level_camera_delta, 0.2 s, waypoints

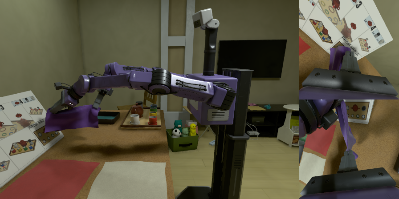R -281 222 845, -41 85 -33, -38 17 91, 2. L -454 220 764, -81 59 2, -34 -50 79, 2. Base. Camera 410, 0 22 98, 100 1 0

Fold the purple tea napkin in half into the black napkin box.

R501499502500500500498 L499499501500500500499 B500500437
